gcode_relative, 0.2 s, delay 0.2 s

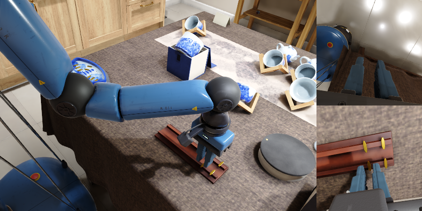R 413 -542 830, 0 0 -100, 1 -100 0, 15. L 331 399 858, 0 0 -100, 98 21 0, 22. Base. Camera 22 -744 1383, 53 53 -66, 73 -68 4

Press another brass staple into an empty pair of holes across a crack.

T1 G91 G1 X0.4 Y-0.3 Z-9.6
